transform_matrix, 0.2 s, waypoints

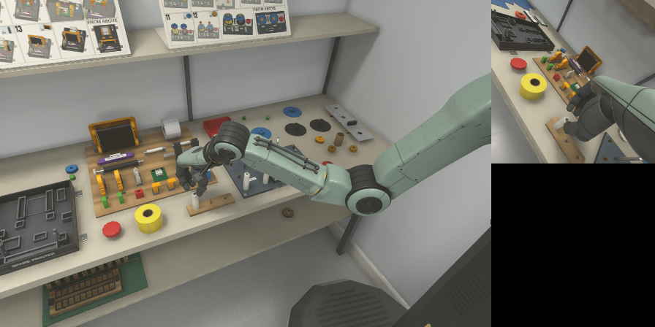R 354 575 103, 0 0 -100, 82 57 0, 23, tips 20 35 148, 31 77 150, 8 77 150, -13 48 80. Base. Camera -263 606 747, 72 -21 -67, -23 -97 6
matrix: -0.575 0.818 0.001 0.354 0.818 0.575 0.001 0.575 0.000 0.001 -1.000 0.103; gripper: 0.023; thumb: 0.020 0.035 0.148; index: 0.031 0.077 0.150; middle: 0.008 0.077 0.150; ring: -0.013 0.048 0.080
base: 0.000 0.000 0.000

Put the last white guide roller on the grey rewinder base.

matrix: -0.575 0.818 0.001 0.353 0.818 0.575 0.002 0.574 0.001 0.002 -1.000 0.087; index: 0.030 0.078 0.150
